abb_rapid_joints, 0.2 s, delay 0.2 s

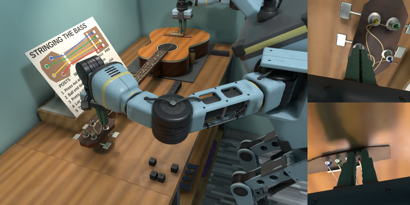R joints 133 54 -97 68 -84 96 103, 588 -462 134, -1 0 -100, -100 -1 1, 11. L joints 122 53 -83 76 -91 98 113, 588 410 119, 1 -1 -100, 100 0 1, 2. Torso joints 363. Base. Camera 114 939 676, 37 -72 -59, -91 -40 -8
T_ROB_R: MoveAbsJ [132.5,54.1,-97.3,68.0,-84.4,96.1,103.3], vmax, fine, tool0;
T_ROB_R: g_MoveTo 10.7;
T_ROB_L: MoveAbsJ [122.0,53.4,-82.6,75.9,-90.7,98.2,112.6], vmax, fine, tool0;
T_ROB_L: g_MoveTo 1.7;
Set_torso [363.5];
Set_base [0.0,0.0,0.0];

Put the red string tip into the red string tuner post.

T_ROB_R: MoveAbsJ [135.9,49.2,-95.9,58.7,-84.4,101.2,99.1], vmax, fine, tool0;
T_ROB_R: g_MoveTo 66.2;
T_ROB_L: MoveAbsJ [122.7,53.0,-82.4,75.3,-90.4,99.3,112.4], vmax, fine, tool0;
T_ROB_L: g_MoveTo 11.7;
